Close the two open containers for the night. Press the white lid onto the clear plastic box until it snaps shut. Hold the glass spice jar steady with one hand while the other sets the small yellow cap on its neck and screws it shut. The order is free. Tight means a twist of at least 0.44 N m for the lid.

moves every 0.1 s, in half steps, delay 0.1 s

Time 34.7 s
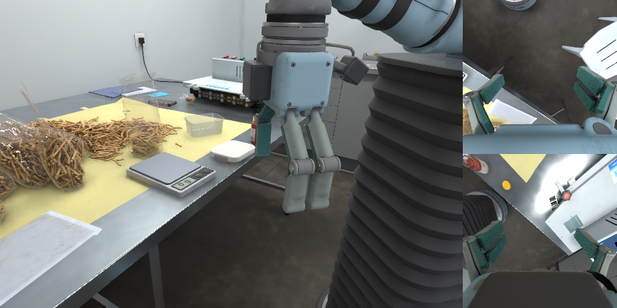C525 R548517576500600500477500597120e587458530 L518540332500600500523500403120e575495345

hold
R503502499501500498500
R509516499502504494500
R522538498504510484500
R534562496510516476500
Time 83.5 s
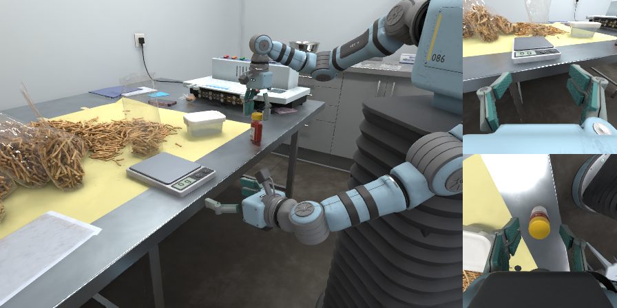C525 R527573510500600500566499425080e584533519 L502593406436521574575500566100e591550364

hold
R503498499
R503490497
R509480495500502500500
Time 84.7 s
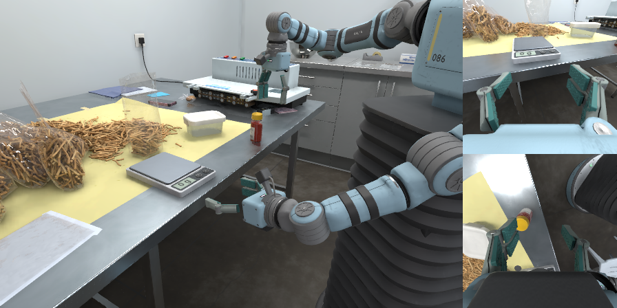C525 R539557504500600500566500424080e590515531 L502593405436521574575500566100e591550364

hold
hold
hold
hold
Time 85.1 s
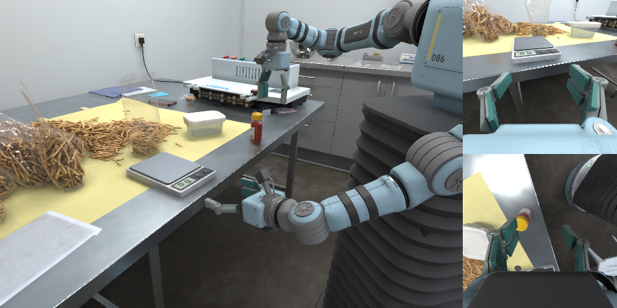C525 R539557504501600499565499424080e590515530 L502593406436521574575500566100e591550364

hold
hold
hold
hold
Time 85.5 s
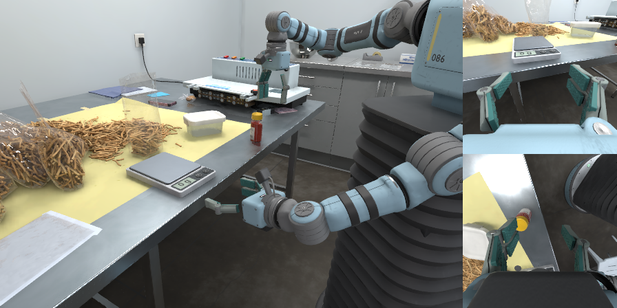C525 R539557504501600499565499424080e590515530 L502593406436521574575500566100e591550364

hold
hold
hold
hold
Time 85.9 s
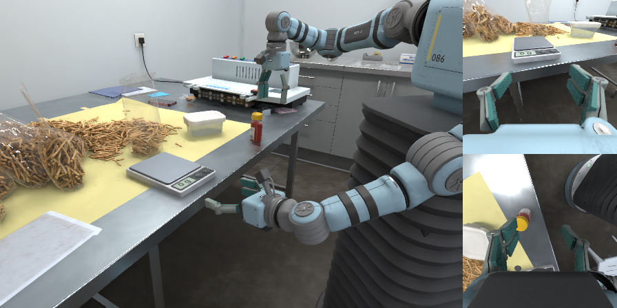C525 R539557504501600499565499424080e590515530 L502593406436521574575500566100e591550364

done
